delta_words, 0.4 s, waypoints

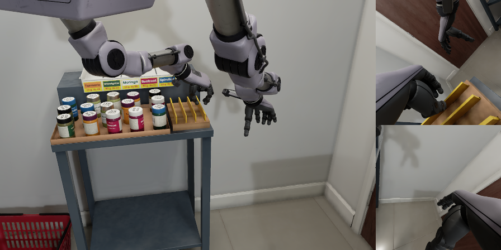R 227 557 1072, 0 100 0, 59 0 81, 96, tips 15 -12 123, 26 105 124, 5 106 125, -16 106 122, -40 102 103. L 42 504 1189, 4 96 28, -99 8 -14, 16, tips 15 -31 125, 22 -63 126, 5 -62 125, -11 -40 66, -27 -38 60. Base. Camera 1365, -1 45 89, 100 2 0

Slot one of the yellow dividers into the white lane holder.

R right 0 L right 2 down 17 away 1 tipaway 0 close 1t500498500i500501500m500500500r500500499l500500499 B500500500
